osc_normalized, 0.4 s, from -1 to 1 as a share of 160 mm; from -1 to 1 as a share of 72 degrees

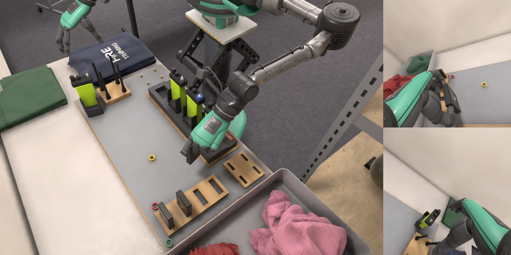R 572 21 286, 0 0 -100, 100 0 0, 96, tips 15 -12 123, 21 106 124, 4 106 125, -13 107 122, -28 104 102. L 455 488 172, 9 -24 -97, -94 -34 0, 31, tips 15 -16 110, 20 -78 109, 7 -45 63, -10 -43 56, -22 -42 51. Base. Camera 698 825 786, -35 -51 -79, -82 57 0

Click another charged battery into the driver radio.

[0.000, 0.000, 0.000, 0.000, 0.000, 0.000, -1.00, 0.000, 0.000, 0.000, 0.000, 0.000, 0.000, 0.000, 0.000, 0.000, 0.000, 0.000, 0.000, 0.000, 0.000, 0.000, -0.129, -0.415, 0.171, 0.002, -0.003, -0.504, 0.69, 0.000, 0.000, 0.000, 0.000, 0.000, 0.000, 0.000, 0.000, 0.000, 0.000, 0.000, 0.000, 0.000, 0.000, 0.000, 0.000, 0.000, 0.000]
